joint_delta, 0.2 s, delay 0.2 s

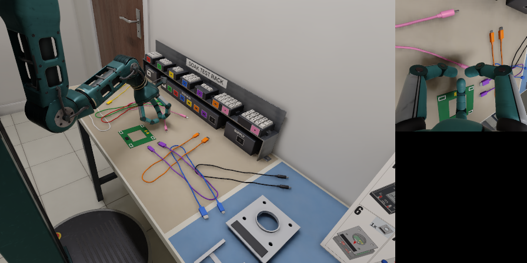R joints -21 -13 118 -3 -71 131, 385 27 30, 27 -47 -84, -53 -80 28, 17, tips 0 -17 137, 15 8 137, -15 8 137. Torso joints 715. Base. Camera -30 -603 554, 56 57 -60, 76 -64 9

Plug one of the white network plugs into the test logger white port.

R478563483468449551499t500500500i499500500m500500500 B500500500
